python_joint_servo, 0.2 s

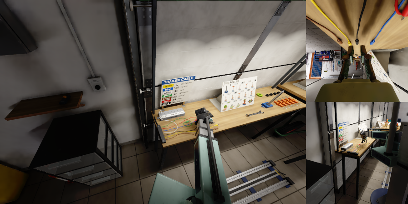R joints -3 81 46 58 -42 -61 -109, 698 -95 50, 40 -56 -72, 81 59 -1, 19. Torso joints 614. Base. Camera 31 199 807, 66 25 -71, 35 -93 0
arm.servo_j([-0.058, 1.412, 0.046, 0.058, -0.727, -1.069, -1.897])
arm.gripper.move(0.019)
torso.move(0.614)
base.move(0.000, 0.000, 0.000)

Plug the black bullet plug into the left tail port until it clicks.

arm.servo_j([-0.025, 1.384, 0.054, 0.066, -0.733, -1.030, -1.886])
